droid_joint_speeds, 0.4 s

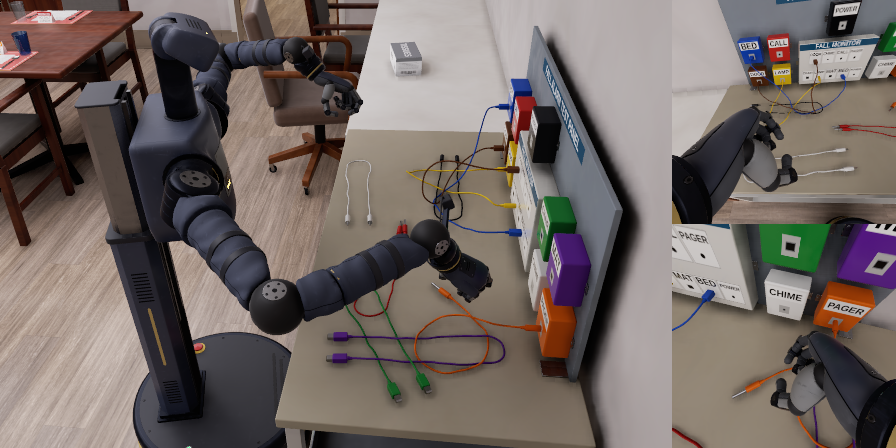R joints 70 63 -66 90 -101 61 -124, 613 -322 83, -4 50 -86, 92 -31 -22, 14, tips 17 26 107, 18 67 108, 6 44 75, -10 40 66, -21 39 59. L joints 124 87 -104 132 91 -59 63, 438 247 223, 3 -50 -87, -100 -7 1, 14, tips 17 -26 107, 18 -68 108, 6 -44 74, -10 -40 66, -21 -39 59. Torso joints 592. Base. Camera 266 -1288 941, 7 82 -57, 99 -12 -4

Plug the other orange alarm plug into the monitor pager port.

[-0.22, -0.03, 0.08, 0.01, 0.40, -0.39, -1.15, 0.85, 0.000, 0.000, 0.000, 0.000, 0.000, 0.000, 0.000, 0.000, 0.000, 0.000, 0.000, 0.000, 0.000, 0.000, 0.000, 0.00, 0.00, 0.00, 0.00, 0.00, 0.00, 0.00, 0.85, 0.000, 0.000, 0.000, 0.000, 0.000, 0.000, 0.000, 0.000, 0.000, 0.000, 0.000, 0.000, 0.000, 0.000, 0.000, 0.000, 0.000, 0.000, 0.000]
